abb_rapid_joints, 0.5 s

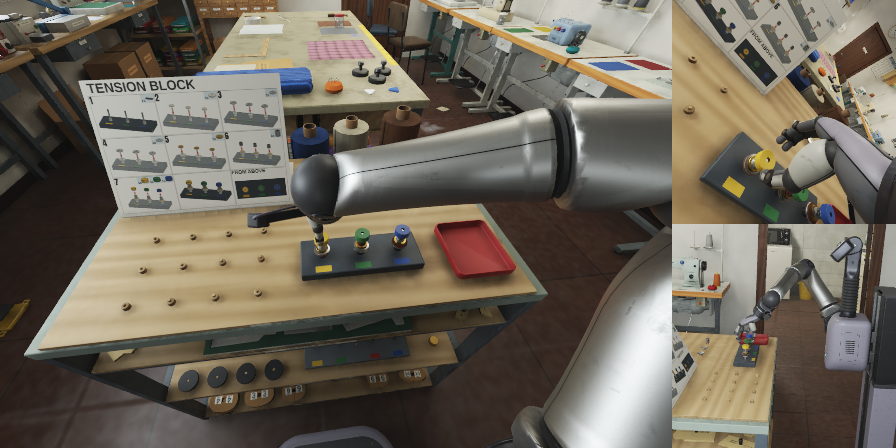R joints 148 27 53 120 -86 -61 90, 453 -20 113, 0 0 -100, 99 -10 0, 38, tips 13 14 105, 20 65 105, 5 64 105, -8 34 56. Torso joints 618. Base. Head -7 47. Camera 130 -11 471, 68 -8 -73, -12 -99 0
MoveAbsJ [148.1,27.2,52.8,119.6,-85.7,-61.3,89.7], vmax, fine, tool0;
g_MoveTo 37.7;
Set_thumb [12.8,14.2,104.5];
Set_index [19.6,64.7,105.1];
Set_middle [5.1,64.2,105.3];
Set_ring [-8.3,33.7,56.0];
Set_torso [618.4];
Set_base [0.0,0.0,0.0];
Set_head [-6.8,46.9];

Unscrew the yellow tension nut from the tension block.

MoveAbsJ [146.9,26.2,51.2,121.0,-88.7,-59.4,92.9], vmax, fine, tool0;
g_MoveTo 37.8;
Set_thumb [12.8,13.5,104.3];
Set_index [19.5,64.8,105.1];
Set_middle [5.1,64.4,105.8];
Set_ring [-8.7,34.4,55.8];
Set_base [-0.1,-0.1,0.0];
